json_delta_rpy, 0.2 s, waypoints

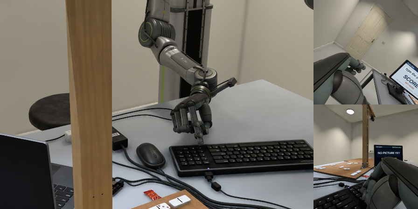R 732 -587 49, 70 -29 -65, 9 -87 49, 0, tips 25 53 96, 21 57 148, 7 51 88, -11 48 79, -26 46 71. L 687 373 251, 35 -89 -28, -93 -35 -5, 114, tips 18 13 147, 25 -124 148, 5 -124 149, -15 -125 145, -33 -123 122. Camera 1577 -1309 636, -76 52 -40, 55 83 3

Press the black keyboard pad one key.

{"right": {"position": {"x": 0.2, "y": -1.0, "z": 1.0}, "thumb": {"thumb_x": -0.3, "thumb_y": 0.3, "thumb_z": 0.1}, "index": {"index_x": 0.0, "index_y": -0.1, "index_z": 0.5}, "middle": {"middle_x": -0.1, "middle_y": -0.1, "middle_z": -0.1}, "ring": {"ring_x": 0.0, "ring_y": 0.0, "ring_z": -0.1}, "little": {"little_x": 0.0, "little_y": 0.0, "little_z": -0.1}}, "left": {"position": {"x": 0.3, "y": -0.4, "z": 0.0}}}
